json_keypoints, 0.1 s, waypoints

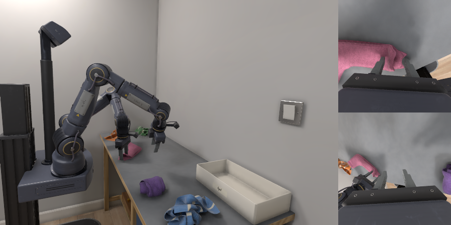R 458 -268 910, 4 47 -88, -8 -88 -47, 44. L 361 -10 778, 8 9 -99, -66 -75 -12, 55. Base. Camera 87 -1167 1231, 44 89 -14, 90 -44 4
{"right": {"points": [452.9, -324.3, 1015.9, 460.4, -240.2, 925.0, 455.6, -296.2, 895.0]}, "left": {"points": [351.3, -21.3, 897.5, 336.2, -38.0, 773.8, 385.1, 17.6, 782.8]}, "base": [0.0, 0.0, 0.000]}

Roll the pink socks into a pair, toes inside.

{"right": {"points": [452.0, -324.5, 1015.7, 460.7, -240.0, 925.2, 455.2, -295.8, 895.0]}, "left": {"points": [352.3, -20.9, 896.4, 336.6, -37.7, 772.9, 385.5, 17.8, 781.5]}, "base": [0.1, 0.7, 0.000]}
